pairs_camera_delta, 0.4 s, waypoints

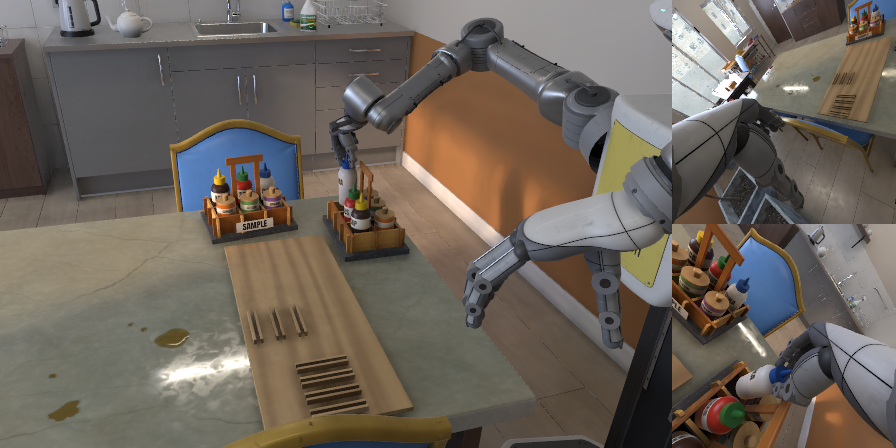R 31 -164 1522, 18 81 55, -50 -41 77, 22, tips 15 31 134, 26 70 136, 6 69 134, -11 46 60. L 200 88 554, -1 88 47, 94 17 -30, 104, tips 9 10 133, 25 -112 135, 7 -113 135, -11 -113 131. Base. Camera 763, 1 -88 -47

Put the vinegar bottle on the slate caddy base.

R: position x=+0 y=+3 z=+2 rotation rx=-0.6 ry=-0.9 rz=+1.6 grip=-15 thumb thumb_x=+1 thumb_y=+20 thumb_z=-6 index index_x=-2 index_y=-13 index_z=-4 middle middle_x=+1 middle_y=-6 middle_z=-3 ring ring_x=+0 ring_y=-1 ring_z=+1 | L: position x=+0 y=+0 z=+0 | base forward=+0 left=+0 turn_left=+0.0
